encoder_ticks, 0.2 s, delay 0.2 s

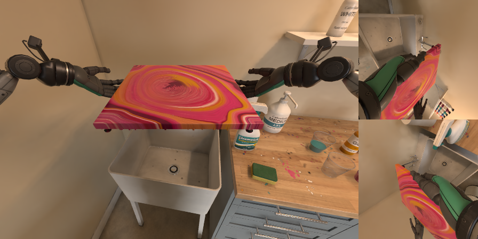R joints 47 65 -33 108 90 -47 140, 563 -190 492, 52 84 14, 43 -11 -90, 15, tips 69 88 87, 30 114 118, 5 121 125, -19 114 119, -43 97 103. L joints 41 57 -23 106 86 -55 137, 566 192 492, 50 -86 13, -43 -11 89, 16, tips 69 -87 87, 30 -114 118, 6 -122 125, -19 -115 119, -42 -97 103. Torso joints 443. Base. Head 0 38. Camera 88 1 665, 79 0 -62, 0 -100 0
2587,2782,1671,3278,3070,1511,3645,15,69,88,87,30,114,118,5,121,125,-19,114,119,-43,97,103,2518,2699,1789,3258,3028,1424,3606,16,69,-87,87,30,-114,118,6,-122,125,-19,-115,119,-42,-97,103,443,0,0,2048,2047,2480

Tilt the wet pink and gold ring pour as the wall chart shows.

2588,2783,1671,3280,3070,1510,3648,14,69,88,87,30,114,118,6,120,125,-19,114,119,-42,96,104,2518,2701,1790,3260,3028,1424,3606,15,69,-87,87,30,-114,118,6,-119,126,-19,-115,119,-42,-96,104,443,14,13,2043,2047,2480
